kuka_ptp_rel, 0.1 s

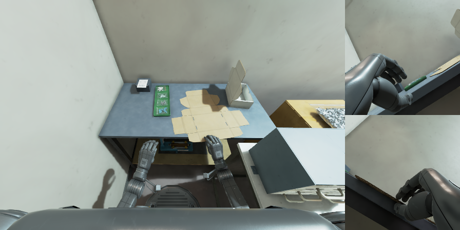R joints -13 10 -2 75 -10 48 18, 417 -214 6, 91 24 -34, 33 9 94, 8, tips 15 35 125, 21 56 126, 4 59 125, -12 59 122, -28 62 109. L joints -25 5 -13 94 -5 33 3, 357 99 28, 86 -26 -44, -42 12 -90, 31, tips 15 -24 124, 21 -70 125, 4 -70 125, -12 -71 122, -28 -73 109. Torso joints 396. Base. Head 0 50. Camera 65 -1 663, 64 0 -76, 0 -100 0

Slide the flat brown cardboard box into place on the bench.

R: GRIP(0.0)
R: SET_thumb({thumb_x 0.0, thumb_y 2.0, thumb_z 0.0})
R: SET_index({index_x 0.0, index_y -1.2, index_z -0.4})
R: SET_middle({middle_x 0.0, middle_y -1.6, middle_z 0.0})
R: SET_ring({ring_x 0.0, ring_y -1.7, ring_z 0.0})
R: SET_little({little_x -0.1, little_y -1.7, little_z 0.0})
L: GRIP(31.0)
